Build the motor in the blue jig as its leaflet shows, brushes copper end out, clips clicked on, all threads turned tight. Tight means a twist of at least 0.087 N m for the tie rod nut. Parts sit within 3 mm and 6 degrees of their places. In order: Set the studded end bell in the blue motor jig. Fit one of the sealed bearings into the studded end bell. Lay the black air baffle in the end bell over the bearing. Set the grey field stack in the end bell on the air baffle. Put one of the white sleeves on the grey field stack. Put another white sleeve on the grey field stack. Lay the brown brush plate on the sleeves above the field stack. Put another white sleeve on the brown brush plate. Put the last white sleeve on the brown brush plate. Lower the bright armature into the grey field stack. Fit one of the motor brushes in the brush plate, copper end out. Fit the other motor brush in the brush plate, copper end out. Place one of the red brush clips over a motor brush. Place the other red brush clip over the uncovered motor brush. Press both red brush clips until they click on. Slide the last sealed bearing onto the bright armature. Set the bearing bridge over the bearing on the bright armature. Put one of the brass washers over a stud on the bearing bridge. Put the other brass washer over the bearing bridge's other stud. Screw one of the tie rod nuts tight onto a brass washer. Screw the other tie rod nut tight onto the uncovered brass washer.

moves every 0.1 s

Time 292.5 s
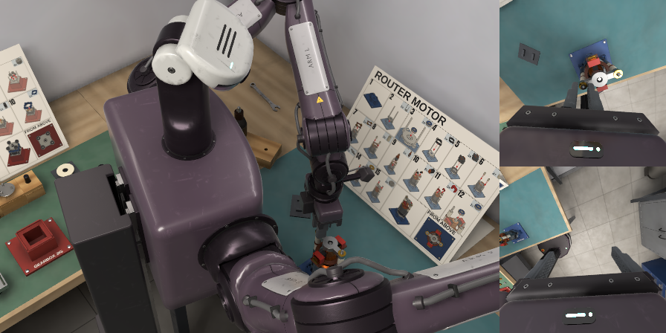C549 R593703326500600500538500407110e518632316 L534772441500600499531500405018e515660500

L498500501500443500500e502513507
L498499501500443500500
L498499500500443500500
L499500500500443500500e502514505
L499500501500443500500
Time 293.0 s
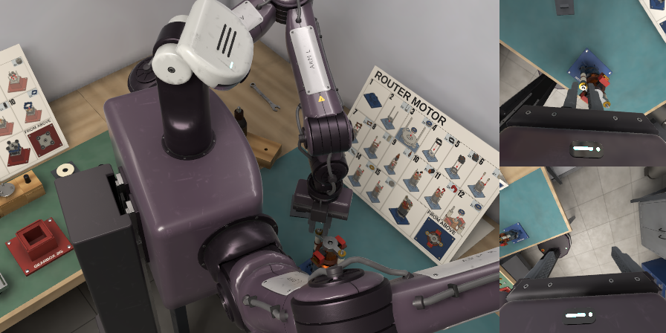C549 R593703326500600500538500407110e518632316 L534772441500600500598500483018e516667504

L499499501500443500500e501511505
L499499500500442500500
L499500500500446500482
L498500501500467500500e500506502
L498499501499489500500
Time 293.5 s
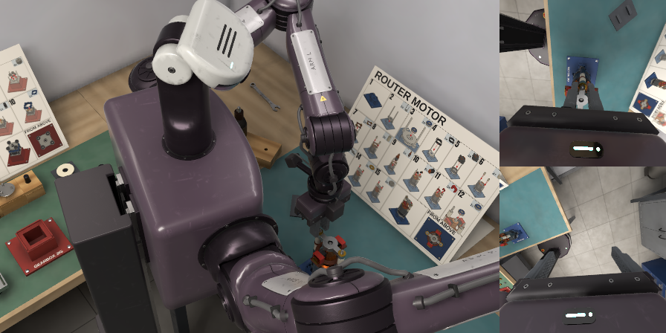C549 R593703326500600500538500407110e517632316 L534772442500600500579500562018e516673507

hold
L498500500500500500500
hold
L499500500500504500500
L499500500500523500500
